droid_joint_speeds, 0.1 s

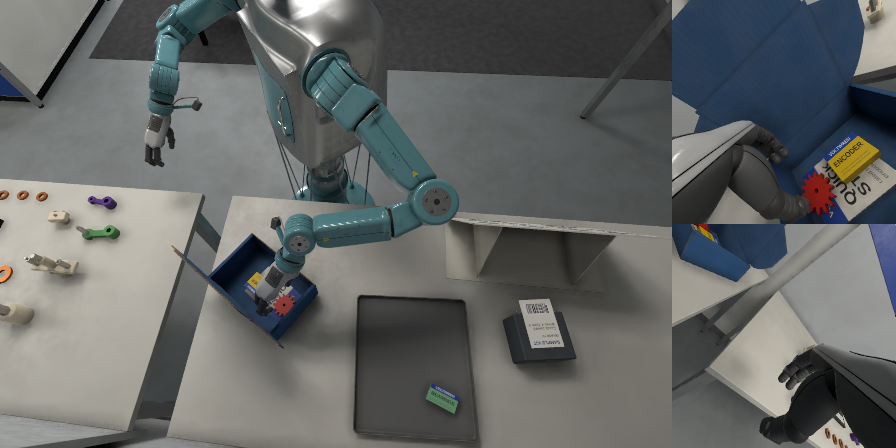R joints 58 38 -68 119 31 -73 29, 474 -101 957, 19 -16 -97, 76 65 5, 52, tips 15 13 124, 22 80 125, 4 80 126. L joints -33 66 23 127 35 -62 52, 375 452 934, 2 1 -100, -94 -34 -2, 60, tips 15 -9 124, 21 -84 126, 4 -84 125. Torso joints 353. Base. Camera 332 747 1791, -19 -40 -90, -86 51 -5

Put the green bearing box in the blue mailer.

[0.00, 0.00, 0.00, 0.02, -0.01, -0.01, 0.01, 0.46, 0.000, 0.000, 0.000, 0.000, 0.000, 0.000, 0.000, 0.000, 0.000, -0.28, -0.47, 0.52, -0.02, -0.14, -0.18, 0.03, 0.25, 0.000, 0.062, 0.000, 0.000, -0.060, 0.000, 0.000, -0.061, 0.000, 0.000, 0.000, 0.000, 0.00]
